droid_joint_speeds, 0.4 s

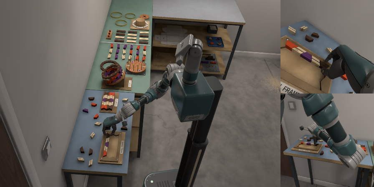R joints 3 33 -31 119 0 -70 57, 468 -122 46, 13 12 -98, 98 -19 11, 14, tips 16 25 125, 16 65 126, 7 45 63, -10 43 56, -22 42 51. Torso joints 826. Base. Camera 570 1023 1433, -18 -72 -67, -98 20 5

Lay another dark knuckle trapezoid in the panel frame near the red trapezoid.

[0.05, 0.64, -0.04, 0.20, 0.83, 0.45, -0.59, 0.80, -0.003, 0.008, 0.000, -0.003, -0.001, -0.003, -0.002, -0.002, 0.015, 0.000, -0.001, 0.009, 0.000, -0.001, 0.009, -0.001, 0.000, 0.000, 0.000]
